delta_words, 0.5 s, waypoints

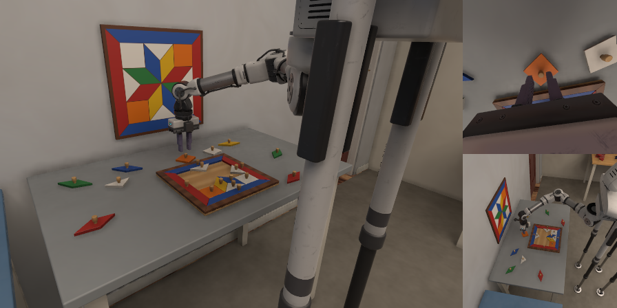R -173 395 1011, 0 100 0, 77 0 63, 26. Base. Camera 449, 1 38 92, 100 -3 0

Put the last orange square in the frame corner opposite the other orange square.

R right 3 down 25 away 1 tipaway 0
